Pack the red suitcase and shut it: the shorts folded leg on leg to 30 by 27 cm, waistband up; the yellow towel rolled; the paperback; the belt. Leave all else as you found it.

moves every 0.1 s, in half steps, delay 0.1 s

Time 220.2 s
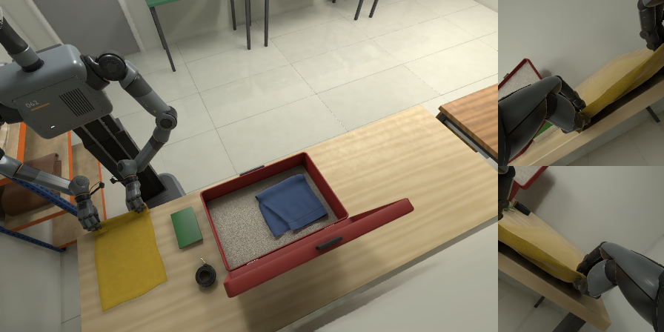C558 R310781347521586453534448422003t517538622i524557624m506557624r487552621e222697395 L354781367521585452466552578003t518468624i524448625m506448624r487452621e401706447

R505490490520500509500 L505490490522500509500t504462483i498522490m500512495e524484494
R505490490521500510500 L505490490522500509500e520486495
R503490489522500509500m500490496 L506492489521500510500
R503492489522498509500t504530486 L506492489521500510500t504460482m500512494
R505492487521498510500 L507492490522500509500
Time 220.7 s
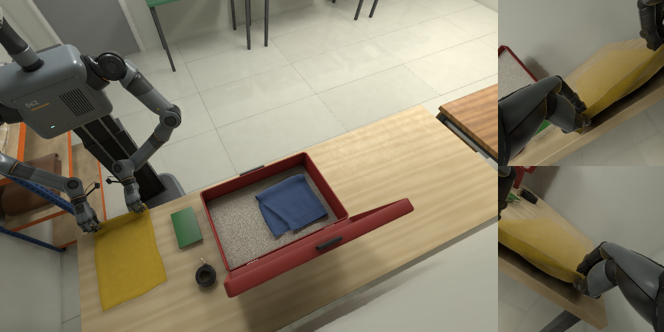C558 R311779344513595473538470413003t517537622i524556624m506557624r487552621e220695395 L355779365512595473462530587003t518470625i524451625m506449625r487452621e406702446

R505494487521500510500r500499500e499498479 L506492489522500509500
R505494487522500509500 L507494487522500509500
R503496489524500511500 L506496489522500509500i498521490
R505498490522500512500 L507496487522500509500
R505498490522500512500i498482492 L506498489522500509500e510486479
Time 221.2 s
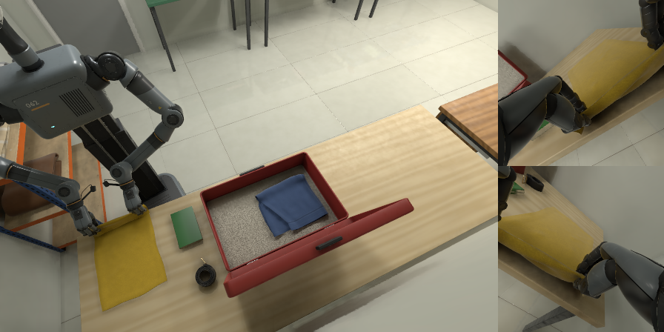C558 R312778342504600493540492409003t517537623i524556624m506557624r487551621e220695388 L356778362503600493460508591003t518470625i524451624m506450625r487453621e409700443

R506498489522500509500 L507500487522500509500e509486475
R505500487522500509500 L507500487522500509500e508486476
R505502487522500512500t504531485 L506500489522500509500
R505502487522500512500m500490496 L505500487522500509500
R505502487522500509500 L506502486524500511500
